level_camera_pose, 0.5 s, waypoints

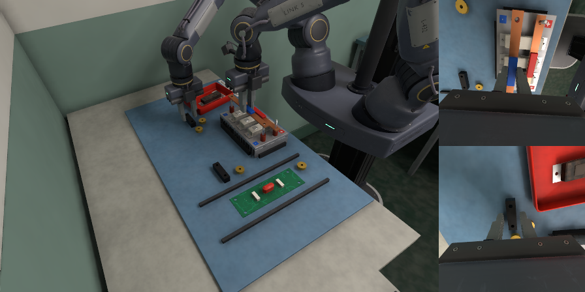R -135 513 712, 0 100 0, 86 0 50, 30. L 53 433 629, 0 100 0, 87 0 50, 15. Base. Camera 551, -4 68 73, 100 6 0
R466628428500600500586500550030 L513608407500600500587500550015 B500500500

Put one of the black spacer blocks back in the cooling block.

R466632428500600500587500550000 L513613407500600500587500550000
